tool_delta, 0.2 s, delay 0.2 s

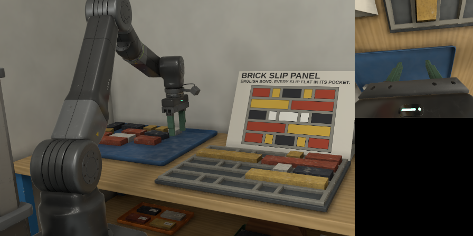R -23 353 1401, 1 100 0, -51 0 -86, 62. Base. Camera 440, -1 22 98, 100 6 0

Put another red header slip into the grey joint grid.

R400468502500500499500 B500500500
